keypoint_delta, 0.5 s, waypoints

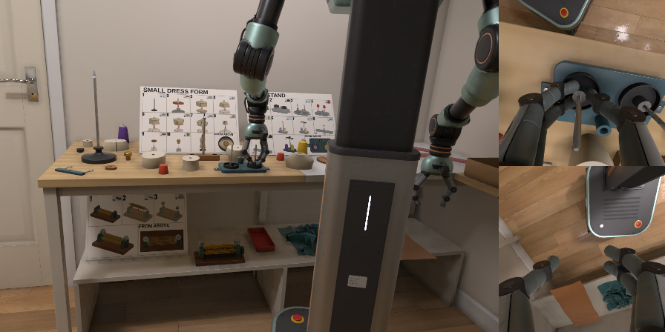R 585 384 1082, 0 100 0, -99 0 12, 59, tips 0 -39 145, 12 38 146, -12 38 146. L 39 356 1338, 0 100 -1, -94 0 -35, 7, tips 0 12 145, 12 -12 146, -12 -12 146. Base. Camera 1151, 2 27 96, 100 -6 0

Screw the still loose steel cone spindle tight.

R500500500504500499496500501t500500500i500500500m500500500 L500500503511499523490499476t500490496i500507498m500507497 B500500500
